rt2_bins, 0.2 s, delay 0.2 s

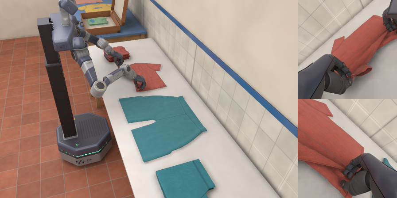R 498 -256 18, 3 1 -100, 100 7 3, 13, tips 16 33 124, 21 61 125, 4 60 125, -12 55 122, -28 57 110. L 391 -16 101, 0 0 -100, -100 1 0, 0, tips 16 -42 122, 21 -56 125, 4 -55 124, -12 -52 122, -28 -53 110. Base. Camera -13 -1881 1226, 27 74 -62, 94 -33 1

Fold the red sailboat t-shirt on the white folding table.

0 128 128 128 128 128 128 221 128 128 128 128 128 128 128 128 128 128 128 128 128 128 128 141 131 138 128 139 128 254 128 128 128 128 128 128 128 128 128 128 128 128 128 128 128 128 128 128
